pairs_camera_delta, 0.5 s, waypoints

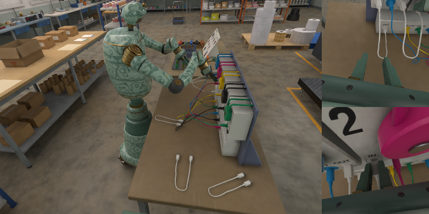R 383 -194 1271, 68 66 32, -16 57 -81, 15. L 218 -335 1420, 66 72 22, -38 57 -73, 32. Base. Camera 1674, -5 -81 -58

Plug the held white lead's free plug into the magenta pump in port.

R: position x=+15 y=+0 z=-3 rotation rx=+0.4 ry=-0.1 rz=-0.9 grip=-15 | L: position x=+1 y=+1 z=+0 rotation rx=+0.0 ry=+0.0 rz=+0.1 | base forward=+1 left=+0 turn_left=+0.0
